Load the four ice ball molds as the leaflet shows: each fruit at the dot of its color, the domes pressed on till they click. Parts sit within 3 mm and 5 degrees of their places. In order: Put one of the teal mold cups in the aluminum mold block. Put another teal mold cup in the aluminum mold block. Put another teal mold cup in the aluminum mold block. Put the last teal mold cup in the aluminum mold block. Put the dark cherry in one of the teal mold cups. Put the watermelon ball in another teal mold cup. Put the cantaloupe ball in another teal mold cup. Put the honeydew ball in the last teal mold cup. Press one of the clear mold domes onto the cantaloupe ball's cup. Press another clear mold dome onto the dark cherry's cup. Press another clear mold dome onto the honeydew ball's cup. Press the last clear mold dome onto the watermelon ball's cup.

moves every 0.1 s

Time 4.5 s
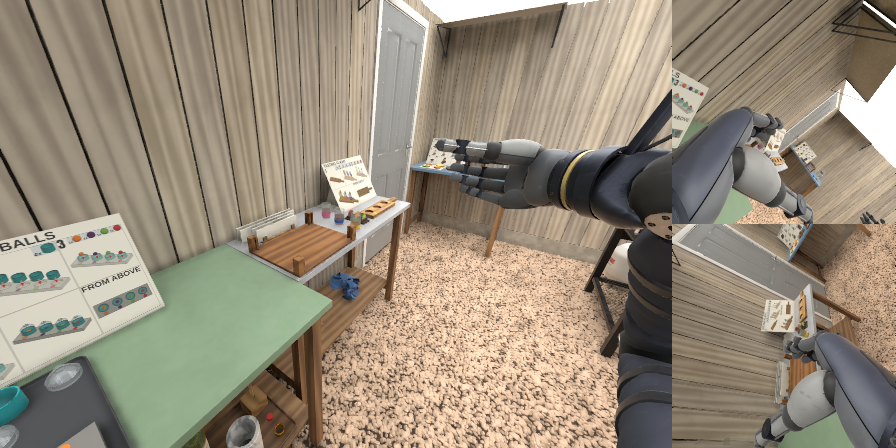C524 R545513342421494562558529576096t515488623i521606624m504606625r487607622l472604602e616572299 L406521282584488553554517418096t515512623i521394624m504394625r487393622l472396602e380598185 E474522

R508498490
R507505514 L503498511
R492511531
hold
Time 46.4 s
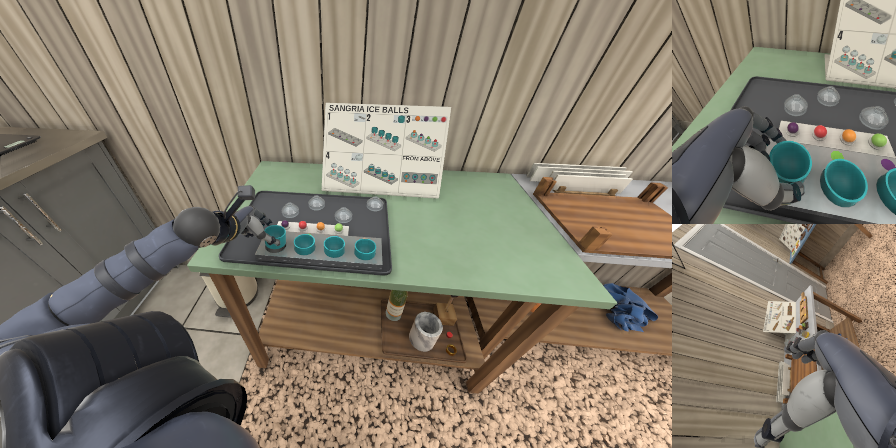C541 R627505255514493599595529489096t515488623i521606624m504606625r487607622l472604602e628565174 L461611370556580521535500406033t515487624i515423625m506455563r490458556l478458551e385591282 E534541

L498503500
L498505500
L499506500
L500505500
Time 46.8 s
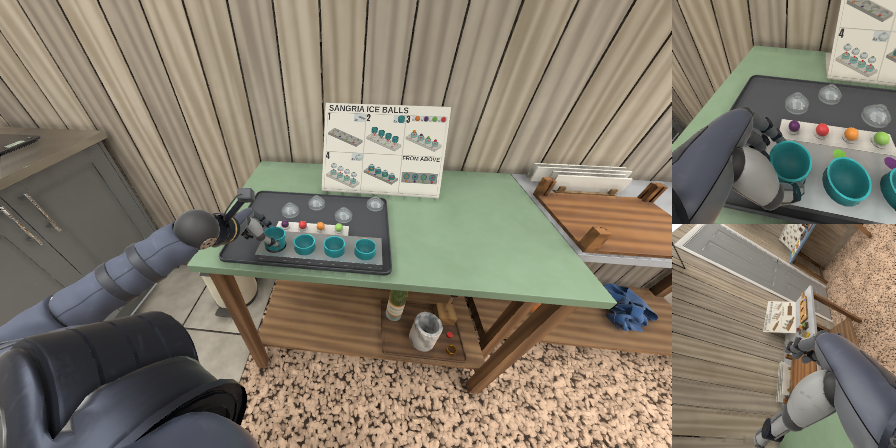C541 R627505255514493599595529489096t515488623i521606624m504606625r487607622l472604602e628565174 L460612370556580521535500406033t515487624i515423625m506455563r490458556l478458551e385592281 E534541

L501504500
L501504500
L500505500501500497500
L498506500502500494500
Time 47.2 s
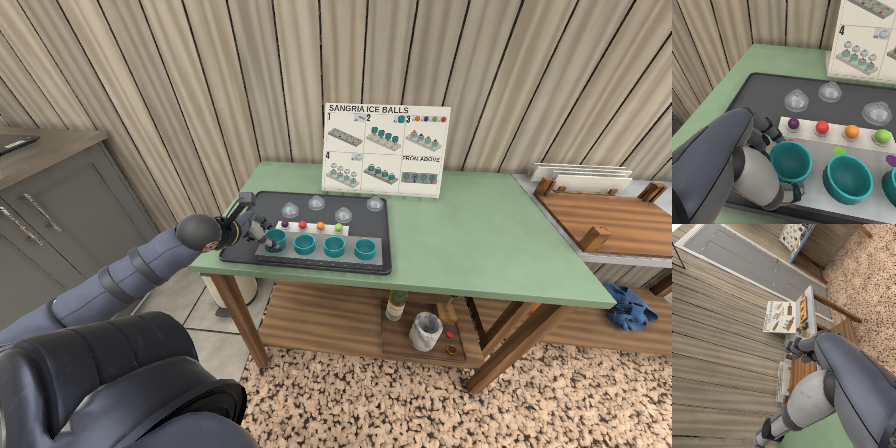C541 R627505255514493599595529489096t515488623i521606624m504606625r487607622l472604602e628565174 L461614370558579522535500406033t515487624i515423625m506455563r490458556l478458551e386593280 E534541

L496507499503499493500
L496507498503499493500t501488499i501511498
L498505498502500495500t500496500i500504500
Lt500501500i500499500
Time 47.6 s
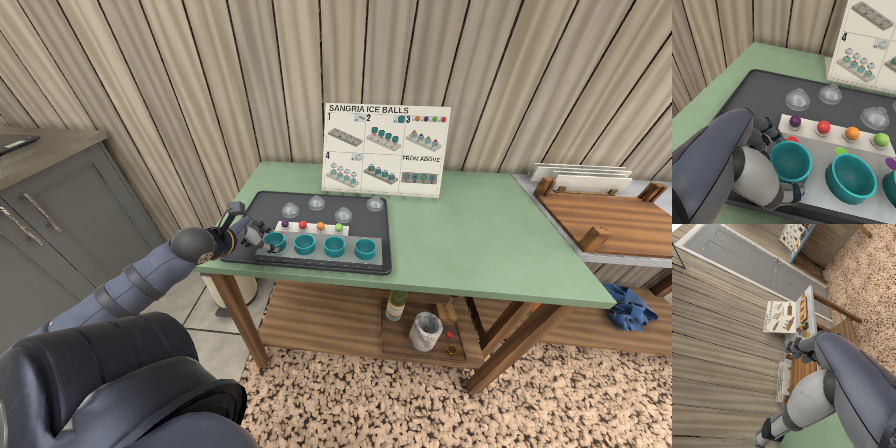C541 R627505255514493599595529489096t515488623i521606624m504606625r487607622l472604602e628565174 L460617370565572525535500406033t515487624i515423625m506455563r490458556l478458551e387597273 E534541

L500501500t500502500i500498500
Lt500503500i500497500
Lt500504500i500496500
Lt500503500i500496500m500500501r500500501
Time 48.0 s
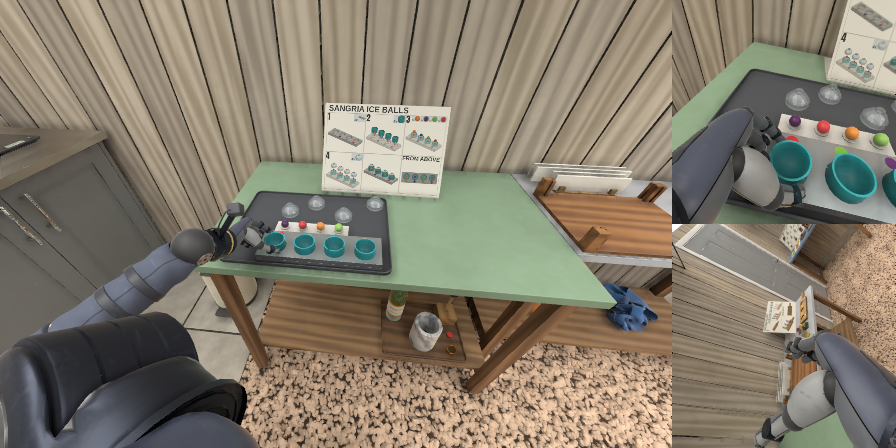C541 R627505255514493599595529489096t515488623i521606624m504606625r487607622l472604602e628565174 L460617370565572525535500406037t515490624i515420626m506455563r490458556l478458551e387598272 E534541

Lt500501500m500501505r500502503l500500503
Lt500499500m500502507r500502506l501502505
L499499500m500501507r500501504l500501503
L497493500m500500506r500500503l501502505
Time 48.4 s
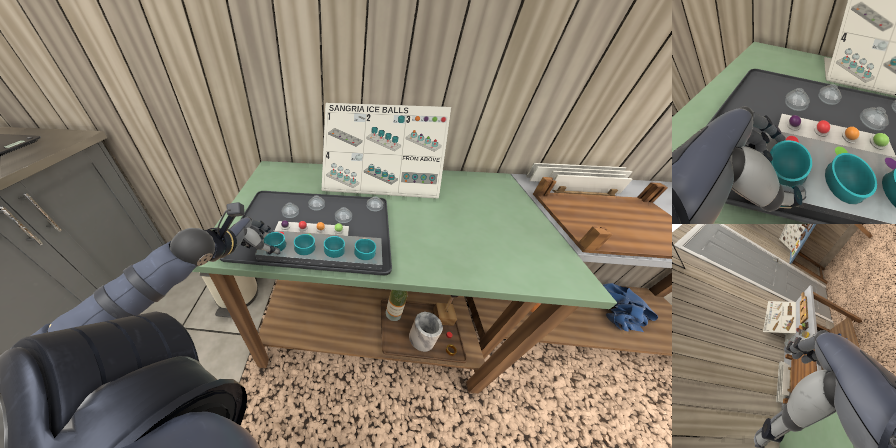C541 R627505255514493599595529489096t515488623i521606624m504606625r487607622l472604602e628565174 L460617370565572525535500406039t515491624i515417626m506457569r490460561l478460555e387598272 E534541

L494487501500500501500t500496500i500504500m500500505r500500505l501501504
L493481511499501503500t500488500i500512500m500500503e493483517
L494480524498501506500e492475533
L499487536497501508500t500499500i500500499e496472546
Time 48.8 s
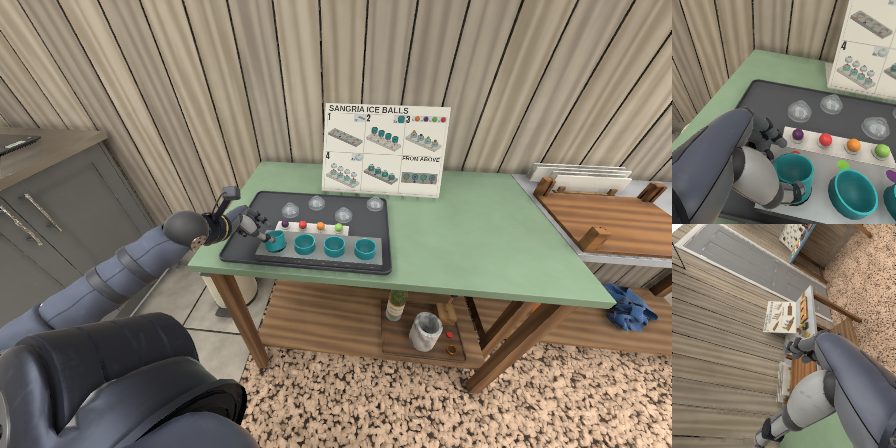C541 R627505255514493599595529489096t515488623i521606624m504606625r487607622l472604602e628565175 L457610375562575523534501406030t516487625i515426626m506457574r490460566l479461559e384591280 E534541

L502497541496500508500t499496499i500500499m500500499r500500499l500500499e501471549
L502504535497500507500t497493499i500500499m500500497r500500497l500500498e503474539
L500506524498500506500t494487500i501504500l500500497
L500501512t498490499i501507499m500500497r500500497
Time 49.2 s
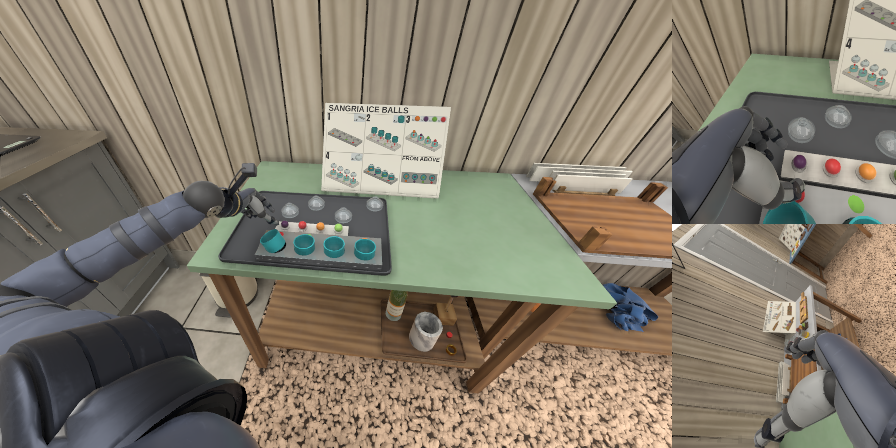C541 R627505255514493599595529489096t515488623i521606624m504606625r487607622l472604602e627565174 L458609387555581519533499406028t516484624i515426625m506457572r490460564l479461558e385580296 E534541

Lt500491499i501508499m500500497r500500497l501499498
Lt499501500i499498501m500500503r500500503l500500503
Lt500498500i500501500m500500503l500500503
Lt499501501i499497501m500500504r500500504
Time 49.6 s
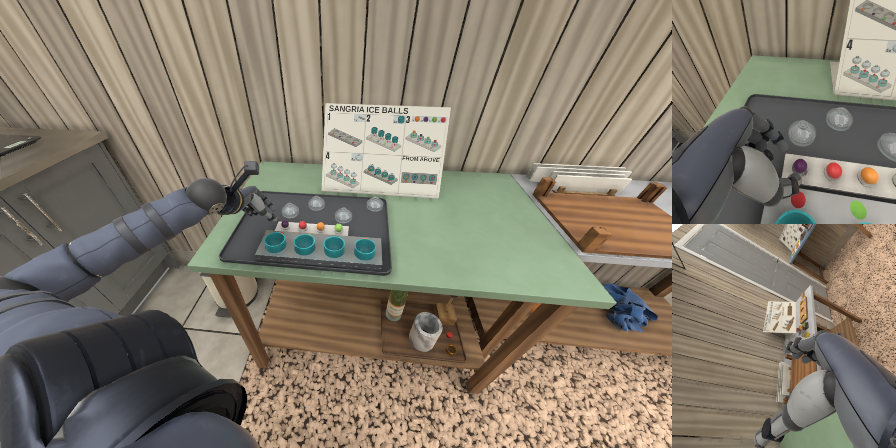C541 R627505255514493599595529489096t515488623i521606624m504606625r487607622l472604602e628565174 L458609389554582519533500406020t515478624i516429625m506457573r490460565l478461559e385579297 E534541

Lt500497500i500504500m500499501r500500501
L501502501t499501501i499498501m500499501
L503507503t500501500
L504512506m500500501
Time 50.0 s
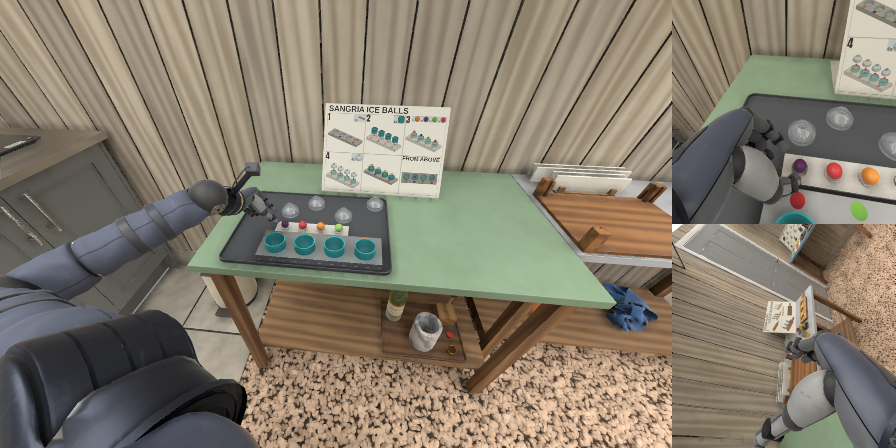C541 R627505255514493599595529489096t515488623i521606624m504606625r487607622l472604602e628565174 L458610389554582519534500406019t515477624i515430625m506456574r490460566l478461559e386579298 E534541

L505516508
L506517508
L507515505
L506512503t500495500i500506500
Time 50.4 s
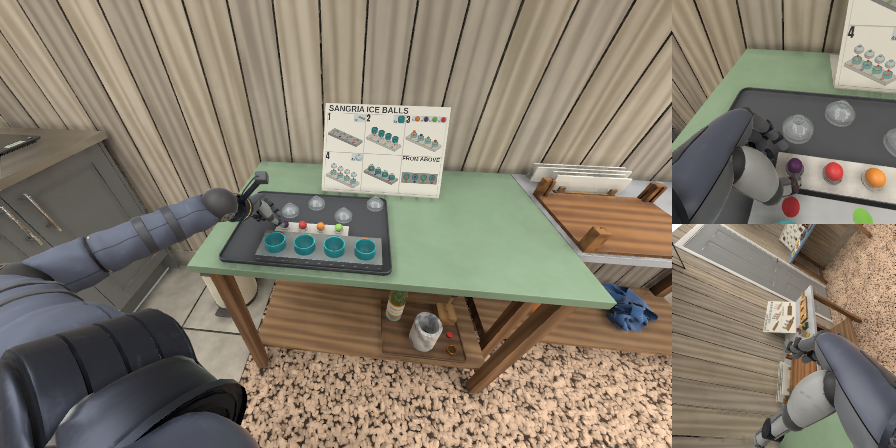C541 R627505255514493599595529489096t515488623i521606624m504606625r487607622l472604602e628565174 L461617392554582519533500406020t515478624i515428626m506456574r490460566l478461559e387577302 E534541

L505510502e502494507
L503507501i500506499e501495505
Lt500497500i501506500
L500501500t500497500i501505500
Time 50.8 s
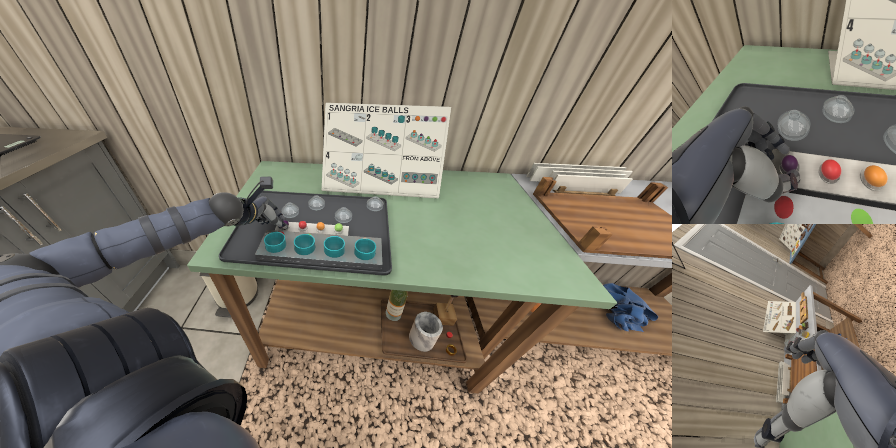C541 R627505255514493599595529489096t515488623i521606624m504606625r487607622l472604602e628564174 L462620393554582519533500406012t515473624i515435625m506456574r490460566l478461559e387575304 E534541

Lt500497500i500504500
Lt500496500i500506500
Lt500496500
Lt500498500i500503499
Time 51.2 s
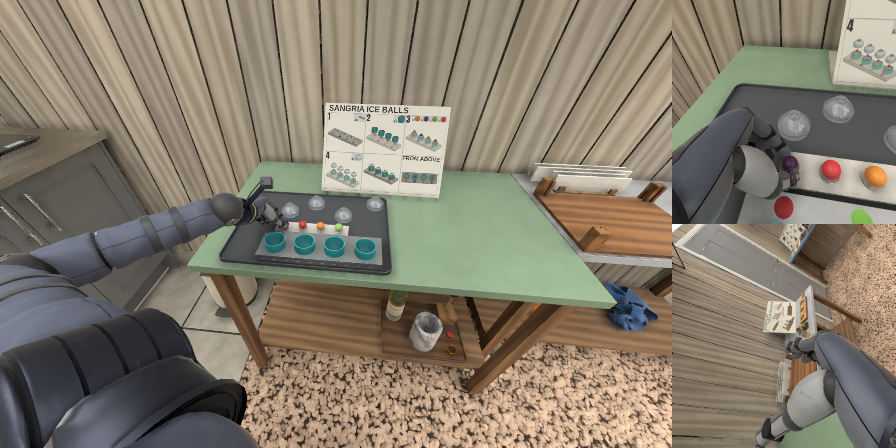C541 R627505255514493599595529489096t515488623i521606624m504606625r487607622l472604602e628564174 L463620393554582519533500406007t515470625i515440626m506456575r490460566l478461559e387575304 E534541

Lt500494498i501506497m500500498r500500499l501500499
Lt501490497i502509496m500500497r500500497l501500497
L500496500
L501487500t501489497i502510497m500500497r500500497
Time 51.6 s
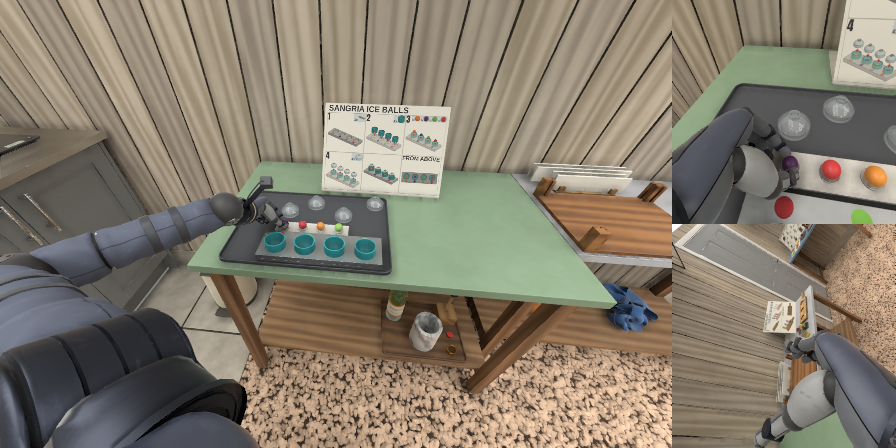C541 R627505255514493599595529489096t515488623i521606624m504606625r487607622l472604602e628564174 L462620393554582519534500406006t515470624i516441625m506456572r490460563l479461557e387575304 E534541

L507478495i501510497m500500497r500500497l500500498
L517472488501503501500t501489497m500500497l500500498
L528476480501505501500m500500497r500500497l500499498
L537488473500507500500m500500497r500499497l501499498e504485512
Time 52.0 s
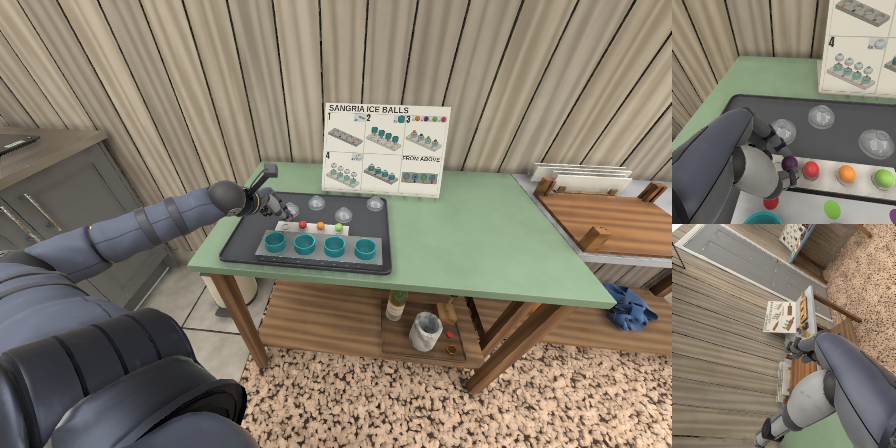C541 R627505255514493599595529489096t515488623i521606624m504606625r487607622l472604602e628564174 L469610388554582518530501405006t515469624i516441625m507456569r490460560l479460554e388573305 E534541

L542497470499508500500m500500497l500499498e505476517
L544500469500508500500e508463523
L543500470500507499500m500500497r500499498l500499498
L540500471499507500500
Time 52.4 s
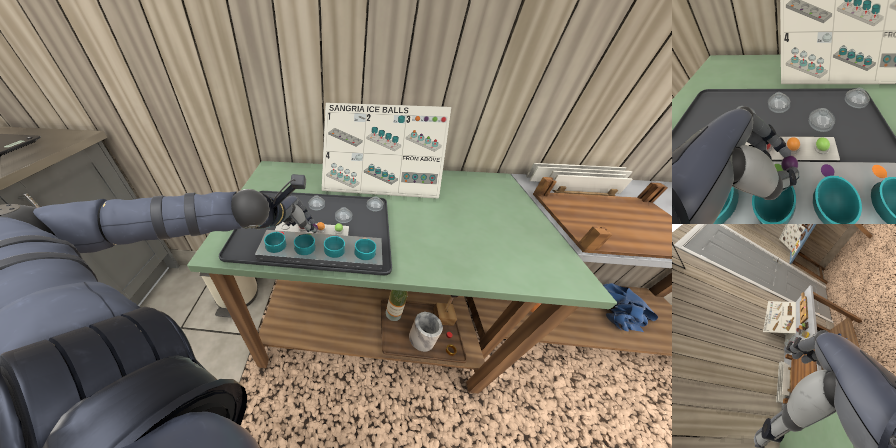C541 R627505255514493599595529489096t515488623i521606624m504606625r487607622l472604602e628564174 L488609374556582512519501402006t515469624i516441625m507456565r490459558l478459552e392557315 E534541

L534500475499506500500
L525501481499505500500m500499498r500499499
L515500489500503499500
L505500496
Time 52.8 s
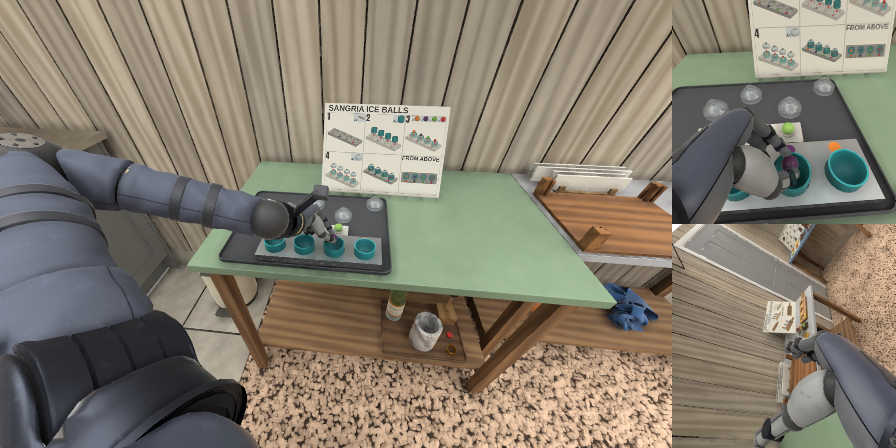C541 R627505255514493599595529489096t515488623i521606624m504606625r487607622l472604602e627564174 L499609366556582507512501401006t515469624i516441625m507455563r490458556l479458551e401540324 E534541

L501500499
hold
hold
L500504501
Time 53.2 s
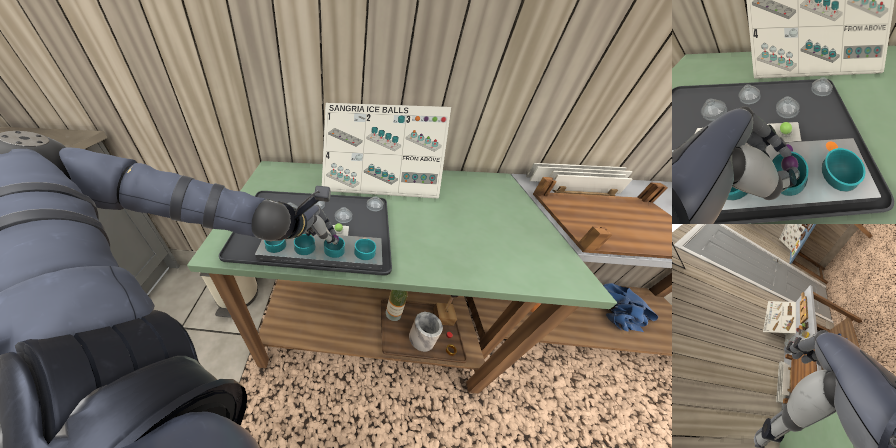C541 R627505255514493599595529489096t515488623i521606624m504606625r487607622l472604602e628564174 L500609366557582507512500401006t515469624i516441625m507455562r490458556l479458551e402540324 E534541

L500509501
L500510501
L500508501t500491498i501508498r499499500
L500505500t500497499i500503499r500499500
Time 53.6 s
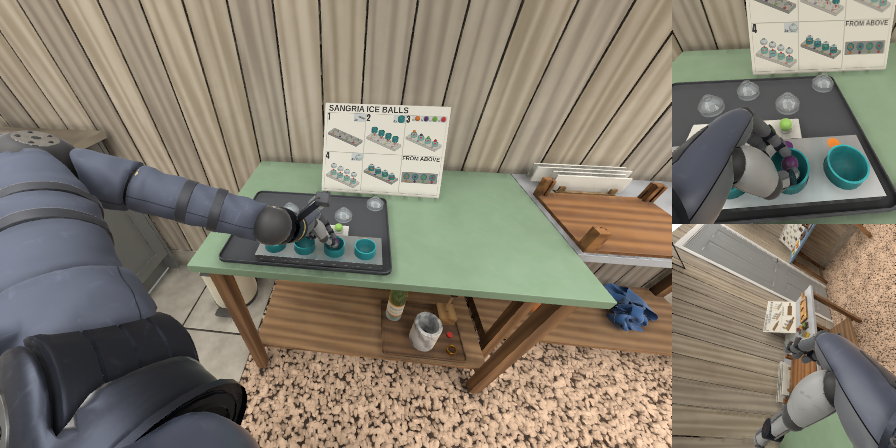C541 R627505255514493599595529489096t515488623i521606624m504606625r487607622l472604602e628564174 L500613366557582507512500401006t515469624i516441625m507455562r490458556l479458551e404540326 E534541

L499503500t500501500i500499500r500501500
L499501500t501502500i500498500r500501500
hold
Lt500501500
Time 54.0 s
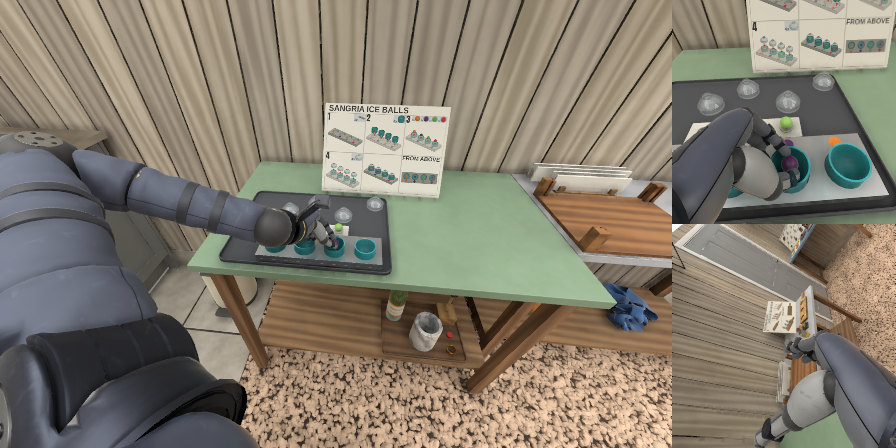C541 R627505255514493599595529489096t515488623i521606624m504606625r487607622l472604602e628564174 L500614366557582507512500401010t516471624i516438626m507455562r490458556l478458551e404541326 E534541

Li500499500m500500501r500500501l500500501
Lt500499500i500498500m500501505r500500503l500500503
Lt500499500m500501504r500501504l500501503
L500499500m500501507r500501507l501502505
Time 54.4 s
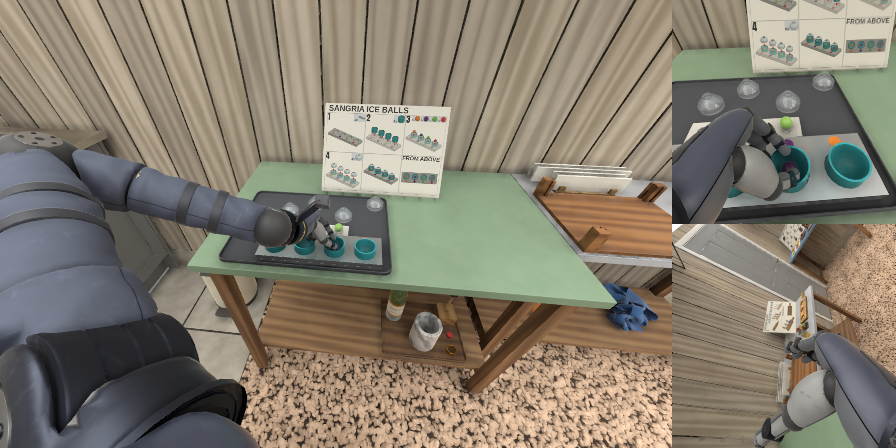C541 R627505255514493599595529489096t515488623i521606624m504606625r487607622l472604602e628564174 L500614366557582507512500401009t516471624i516437625m507456566r490459559l478459554e404541326 E534541

L499493501i499499500r500501505l501502503
L495486504500499500500t499504500i499495500m500500505r500500502l501501503
L483486512500496500500t499507500i499492500r500500502l500500502
L471491521500493500500m499500502l500500502
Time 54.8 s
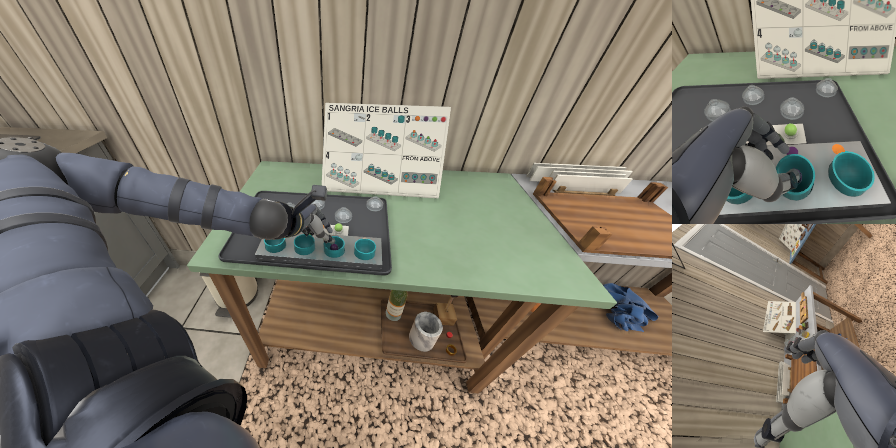C541 R627505255514493599595529489096t515488623i521606624m504606625r487607622l472604602e627564174 L498610367557582508513501401012t515473624i515434625m507456571r490460564l479461557e399543322 E534541

L463496527500491500500t500504500m499500502r500500502l500500502
L461499528500490500500i500499500e478566471
L463502527499490500500
L464502525499491501500
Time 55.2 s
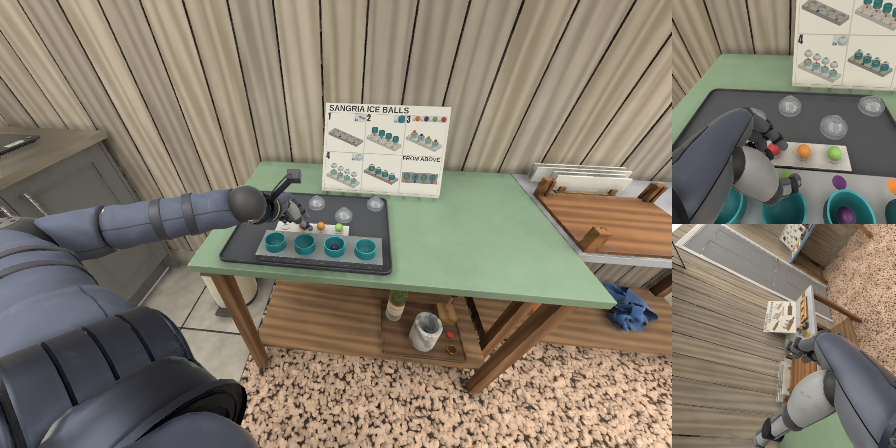C541 R627505255513493599595529489096t515488623i521606624m504606625r487607622l472604602e628565174 L482608379555582515527500404020t515478624i515429626m506456574r490460566l479461559e390567310 E534541

L473500519500493501500
L482500513501495500500
L491500507
hold
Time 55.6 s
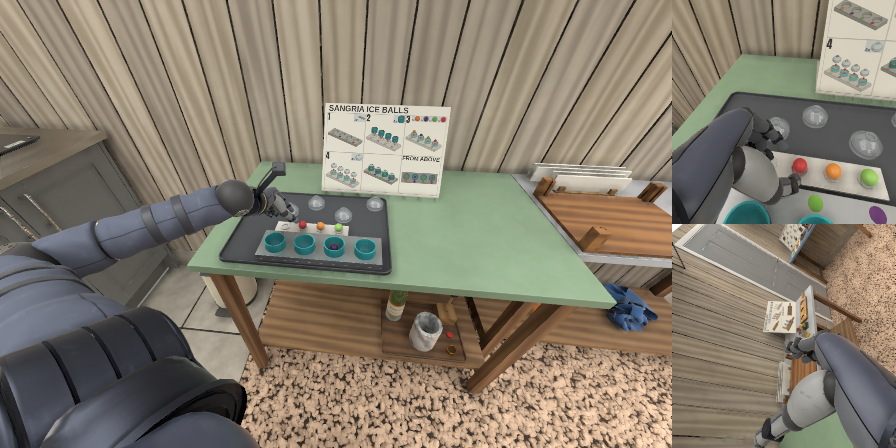C541 R627505255514493599595529489096t515488623i521606624m504606625r487607622l472604602e628565174 L472609387553582520535500407020t515478624i515428626m506456574r490460566l479461559e389573307 E534541

hold
hold
L503504502
L504509505
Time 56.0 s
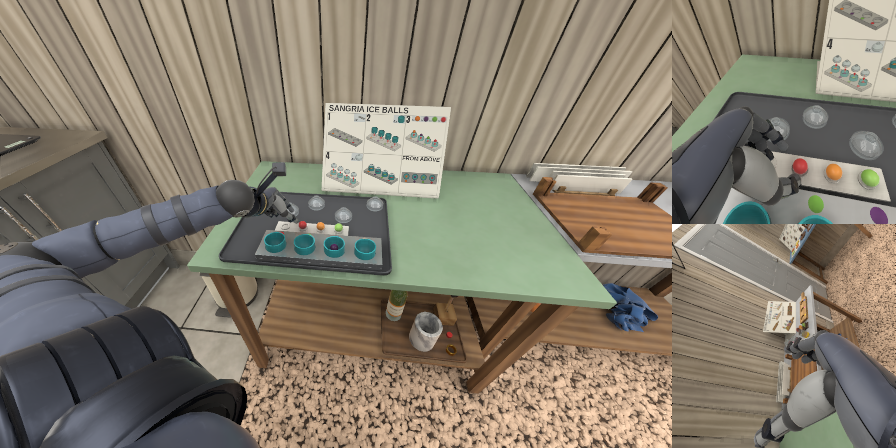C541 R627505255514493599595529489096t515488623i521606624m504606625r487607622l472604602e628564174 L472609388553582520536500407020t515478624i515429626m506456574r490460566l479461559e389572308 E534541

L506513507
L506516508500499500500
L503515507e507488512
L504513504t500496500i500505500e505511504
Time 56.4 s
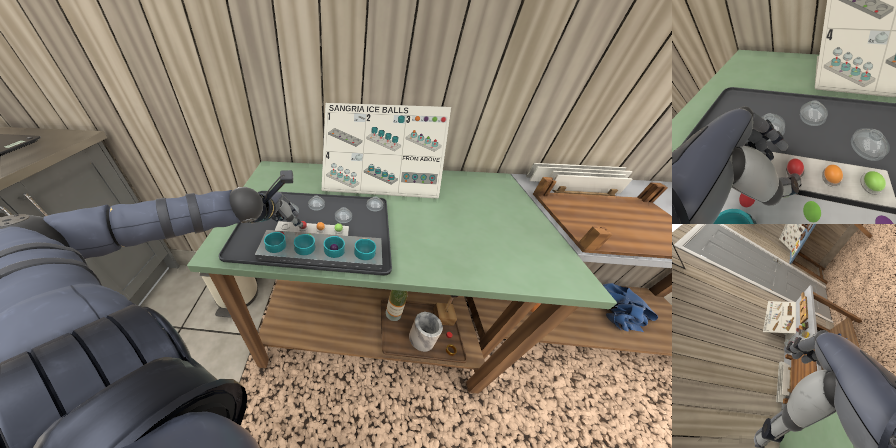C541 R627505255514493599595529489096t515488623i521606624m504606625r487607622l472604602e627565174 L474616391553582521536500407020t515478624i515428626m506456574r490460566l479461559e391565313 E534541

L507511502t500495500i500506500e505523501
L506509501i500506500e505519501
L504506501t500496500i500506500
Lt500496500i500506500
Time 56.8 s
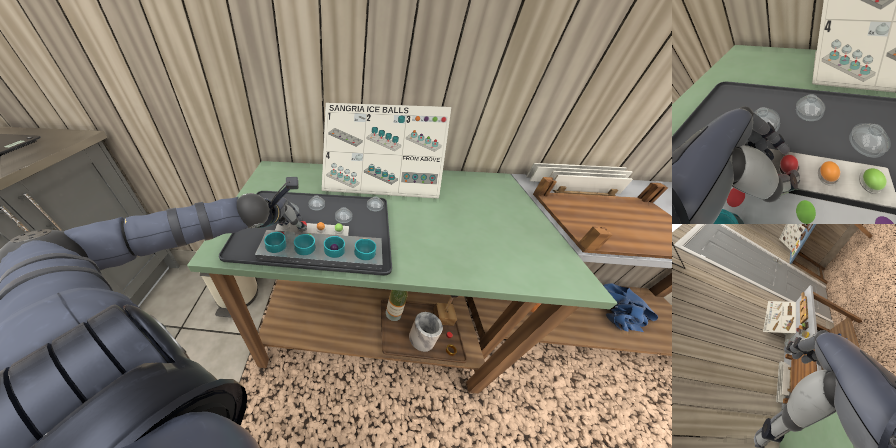C541 R627505255514493599595529489096t515488623i521606624m504606625r487607622l472604602e628564174 L476619391553582521536500407013t515473624i515434626m506456574r490460566l479461559e393573313 E534541

Li501506500
Lt500496500i501507500
Lt500498500i500504499
Lt501494498i501507497m500500498r500500498l500500498
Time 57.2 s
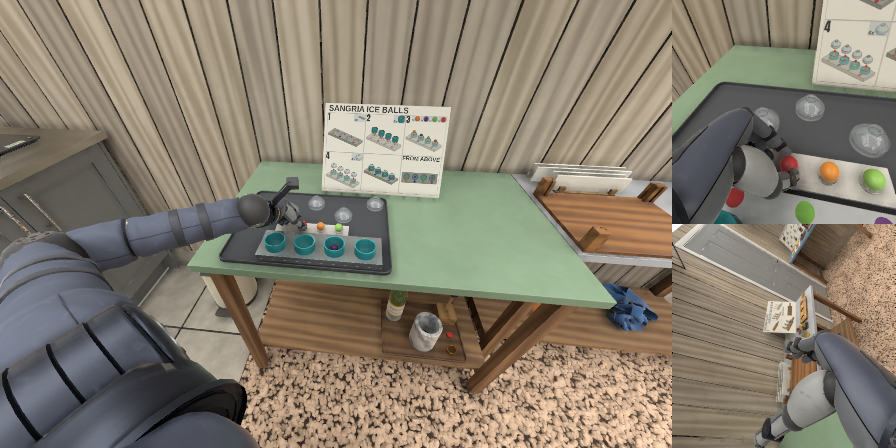C541 R627505255514493599595529489096t515488623i521606624m504606625r487607622l472604602e628564174 L476620392553582521536500407008t515471625i516440626m506456574r490460566l479461559e393573313 E534541

Lt501492497i501508496m500500497r500500497
Lt501489497i502509497l501500497
L500499500i501509498m500500497r500500497
L500493500m500500497r500500497l501499498
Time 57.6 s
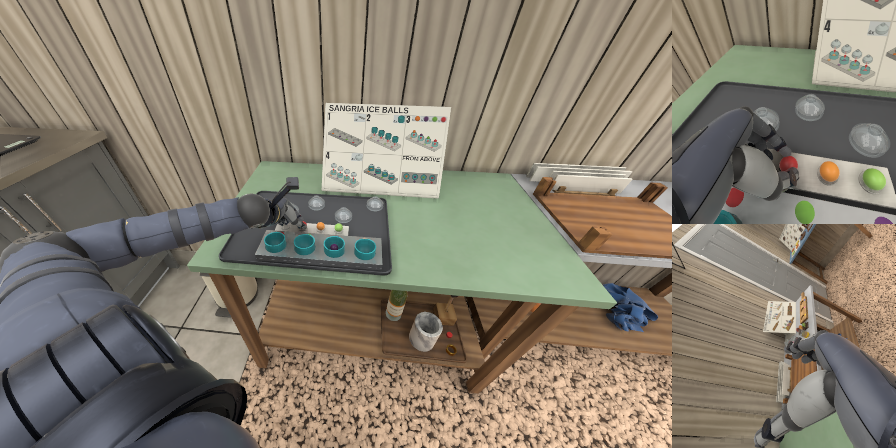C541 R627505255514493599595529489096t515488623i521606624m504606625r487607622l472604602e628564174 L476620391553582521536500407006t515470624i516440625m506456571r490460563l479461557e393573313 E534541

L499486499i501510497m500500497l500500498
L496484496i502511497m500500497r500500497l500500498
L496484493t501490498m500500497l500500498e494476498
L496484492t501489497m500500497r500499497l500499498e494498492
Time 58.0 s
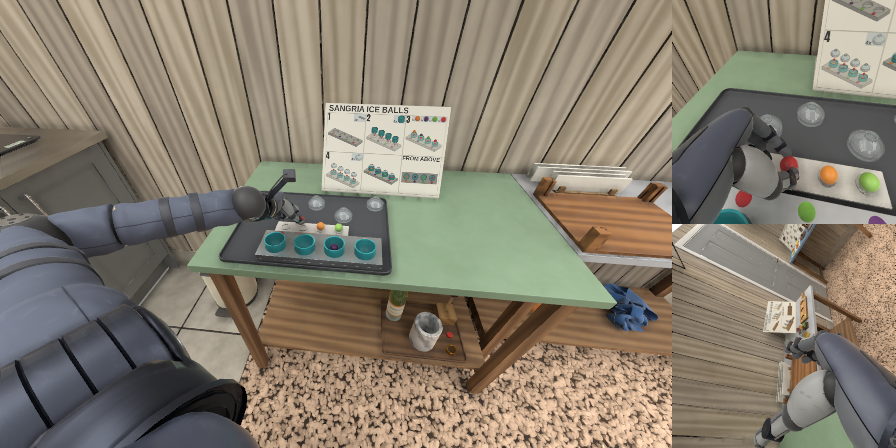C541 R627505255514493599595529489096t515488623i521606624m504606625r487607622l472604602e628564174 L475614390553582521536500407006t515470624i516441626m506456567r490460560l479460554e391564313 E534541

L493485490m500500497l500499498
L485490479499501500500i501511496m500500497l500499498
L477495468t501488497i502512496m500499498r499499499
L474498464r499499499l500499499
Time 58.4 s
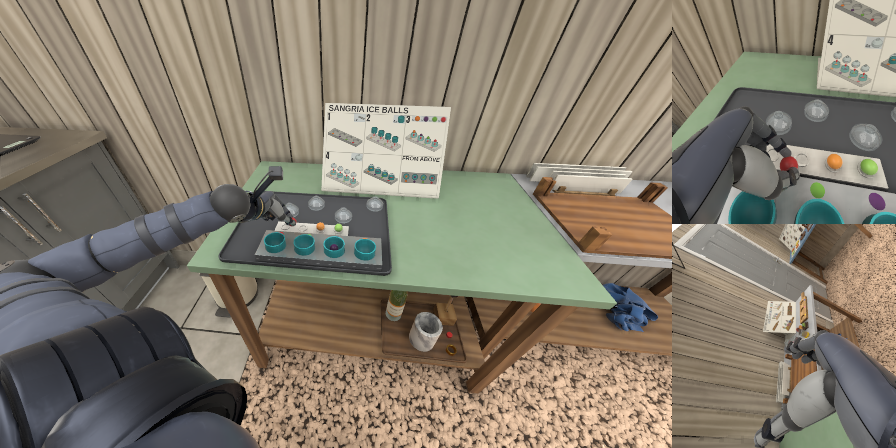C541 R627505255514493599595529489096t515488623i521606624m504606625r487607622l472604602e627565174 L470609383553582520536499407006t515470624i516441626m506456564r491459557l479459552e387581300 E534541

L477499467e492529455
Re501501503 L483500476m500500499r500499499e495516467
L489500485e497509478
L495501493500501500500
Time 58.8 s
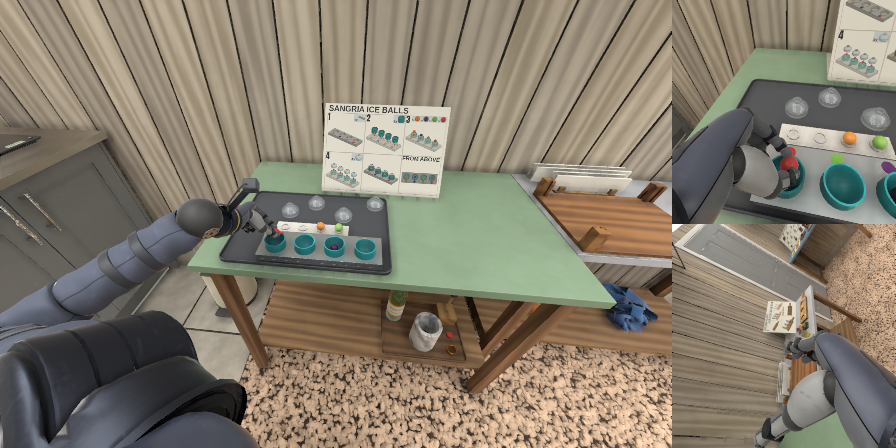C541 R627505255514493599595529489096t515488623i521606624m504606625r487607622l472604602e628565175 L461608370553582520536500407007t515470624i517441626m506455563r490458556l478458551e385589285 E534541

L499501497
hold
hold
L499505502
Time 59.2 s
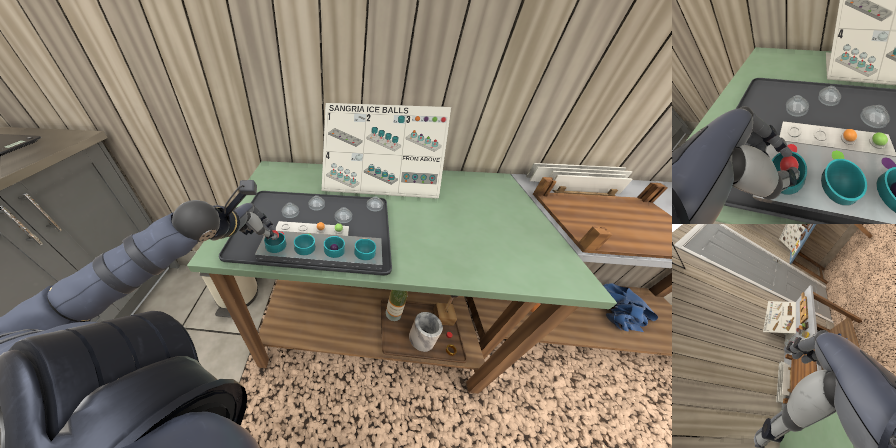C541 R627505255514493599595529489096t515488623i521606624m504606625r487607622l472604602e628565175 L461608369553582520535500406007t515470624i517441626m506455562r490458556l478458551e385590284 E534541

L498510503
L499511502
L500510500t501491498i500509497
L500506500t500497499i500503499
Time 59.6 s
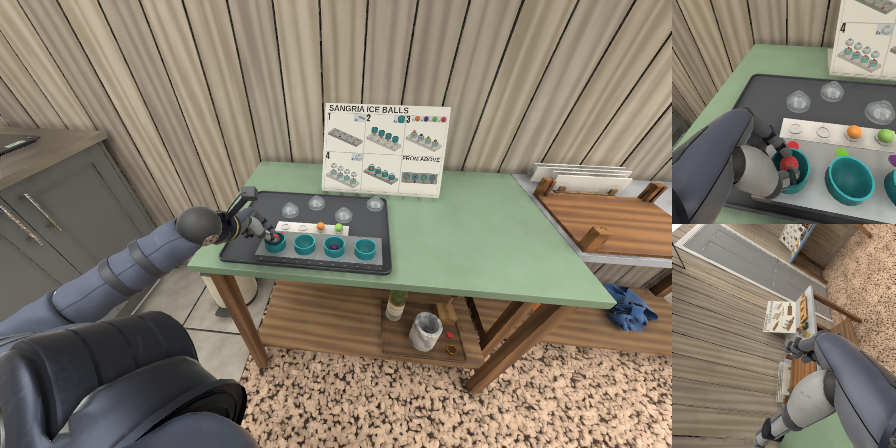C541 R627505255514493599595529489096t515488623i521606624m504606625r487607622l472604602e628565175 L460613370553582520535500406007t515470624i516441626m506455562r490458556l478458551e385591283 E534541

L500503500t500501500i500499500
Lt500502500i501498500
Lt500503500i500497500
Lt500503500i500497500
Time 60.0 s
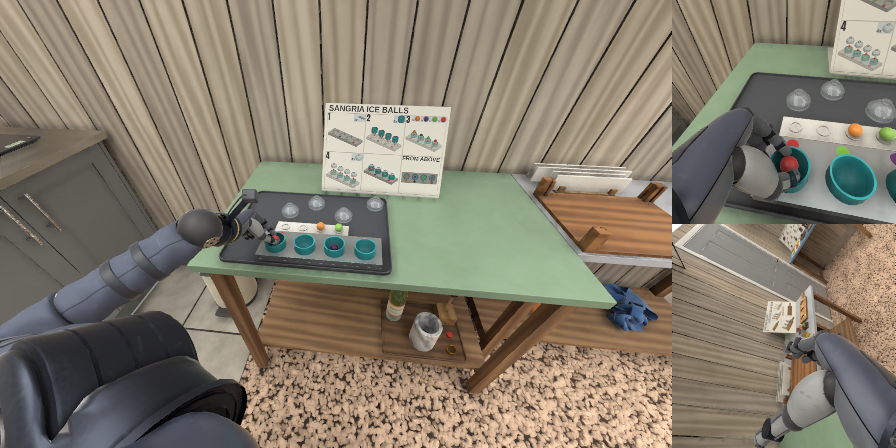C541 R627505255514493599595529489096t515488623i521606624m504606625r487607622l472604602e628565175 L460614370553582520535500406010t515472625i516439626m506455562r490458556l478458551e385591283 E534541

Lt500501500i499496500m500500502r500501502l500501501
Lt500498500m500501505r500500503l501502503
Lt500498500r500500503
Li499498500m500501503r500500502l500500502
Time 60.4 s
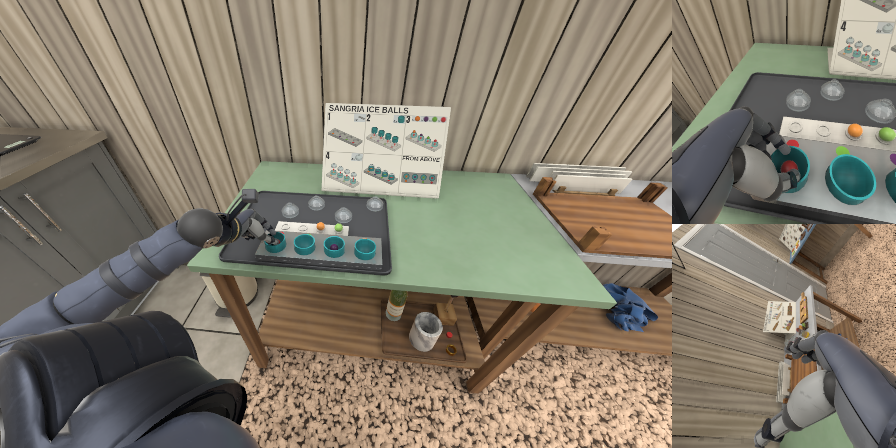C541 R627505255514493599595529489096t515488623i521606624m504606625r487607622l472604602e628565175 L460613370553582520535500406011t515472624i516435626m506456566r490458559l479460553e385591283 E534541

Ll500500501
L500499500i500498500m500500501r500501501l500500501
L501494501
L503489503500501500500t500504500i500495499m500500502r500500502l500500502
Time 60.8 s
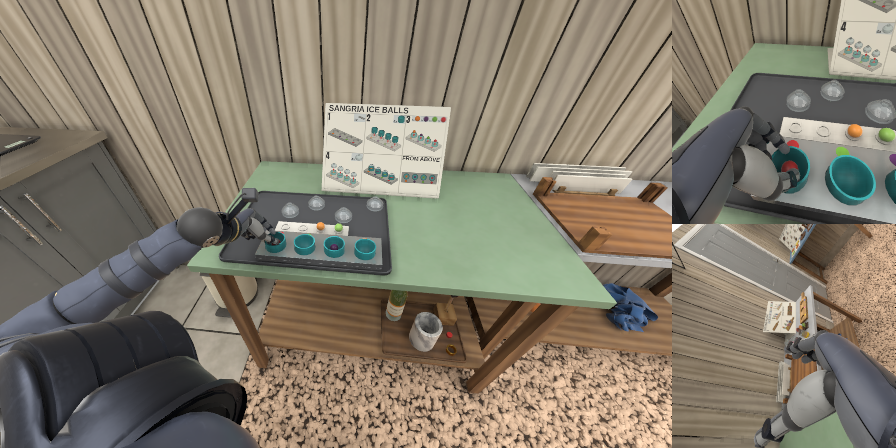C541 R627505255514493599595529489096t515488623i521606624m504606625r487607622l472604602e628565175 L460613370553582520535500406011t515471624i516434626m506456568r490459560l478460555e385591283 E534541

L512488509500503500500t500506500i500494499m500500502r500500502e499487520
L522490517500506500500m500499503e501479533
L532494523500509500500i500498501m500500502r500500502l500500502e504472542
L536498526500510500500m500500504r500500502e507464546
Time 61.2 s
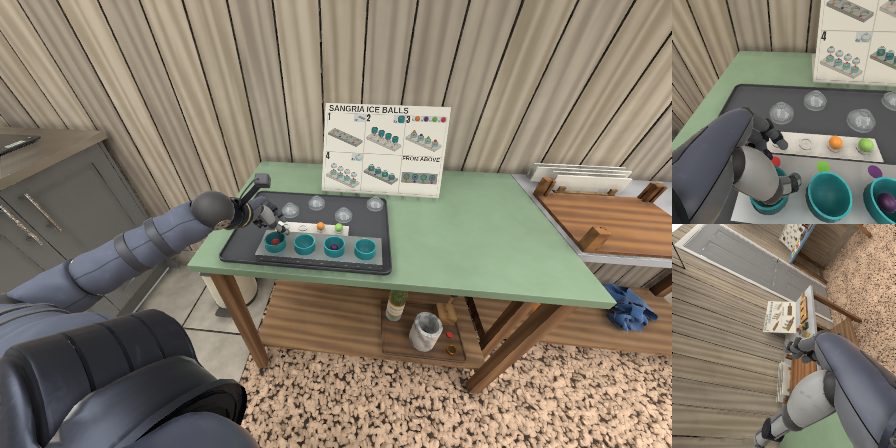C541 R627505255514493599595529489096t515488623i521606624m504606625r487607622l472604602e628565175 L469608377555582515527500404020t515477624i516428625m506456571r490459562l478460557e386583296 E534541

L534500525500509500500r500500502e509454545
L530500522501508499500r500500502l501500501
L522500517501506499500i499501499m500500501
L514500511r500501501
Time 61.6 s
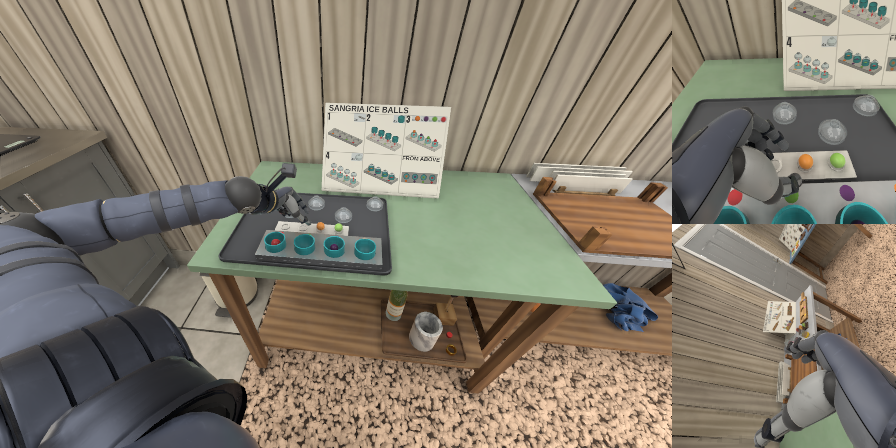C541 R627505255514493599595529489096t515488623i521606624m504606625r487607622l472604602e628565174 L482608386556582509515500401020t515477624i516429626m506456574r490459565l479460558e391560314 E534541

L507500505500502500500r500501501l500501501
L502500501500501500500
hold
hold
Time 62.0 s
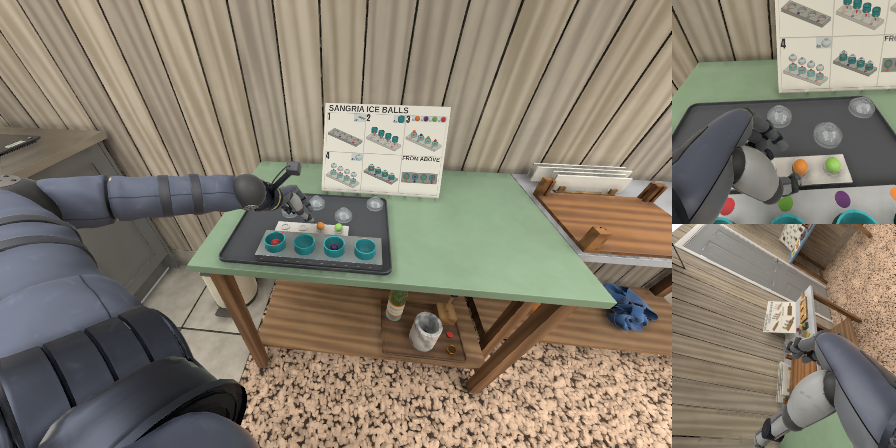C541 R627505255514493599595529489096t515488623i521606624m504606625r487607622l472604602e628565175 L484608387557582508514500401020t515477624i515429625m506456574r490460566l478461559e393552317 E534541

L501505502
L504510504
L507514506
L508516506
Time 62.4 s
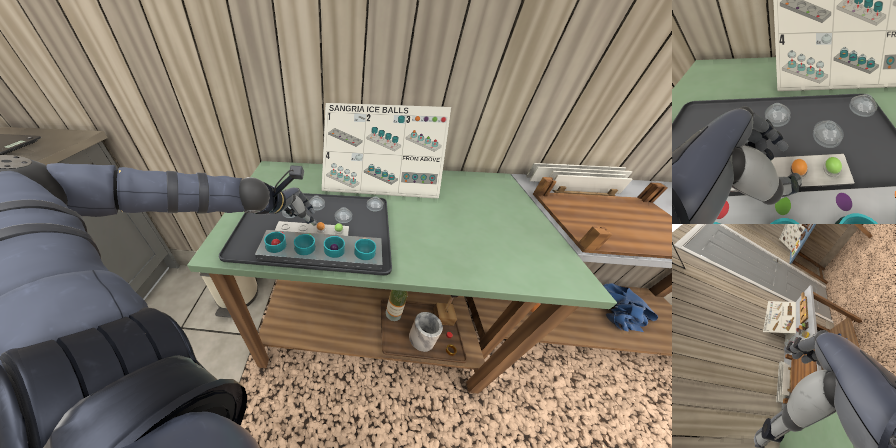C541 R627505255514493599595529489096t515488623i521606624m504606625r487607622l472604602e628565175 L485612389557582508514500401020t515477624i515429625m506456574r490460566l478461559e397545321 E534541

L507516504
L506513502t500496500i500503500
L506510501t500495500i500504500
L505509501t500495500
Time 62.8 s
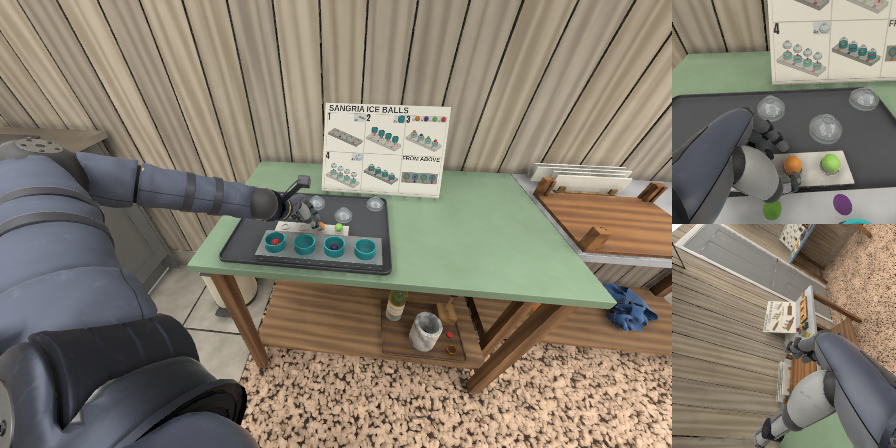C541 R627505255514493599595529489096t515488623i521606624m504606625r487607622l472604602e628565174 L488618390557582508514500401017t515476624i515430625m506456574r490460566l478461559e403543326 E534541

L503506500t500495500i500504500
Lt500496500i500504500
Lt500496500i500504500
Lt499496500i500504500
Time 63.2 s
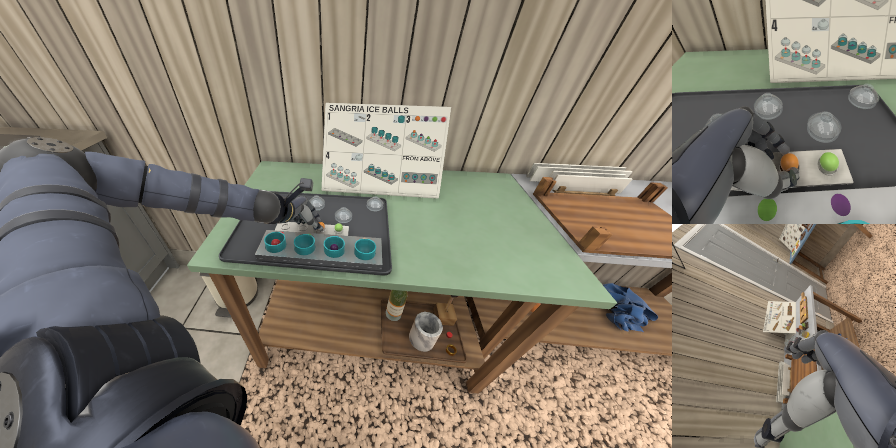C541 R627505255514493599595529489096t515488623i521606624m504606625r487607622l472604602e628565175 L489620390557582508514500401009t515470625i515435625m506456574r490460566l478461559e404543327 E534541

Lt499495500i500504500
Lt500498499i500502499
Lt501494498i501505498m500500499r500500499l501500499
Lt501490496i501509497m500500497r500500497l501500497
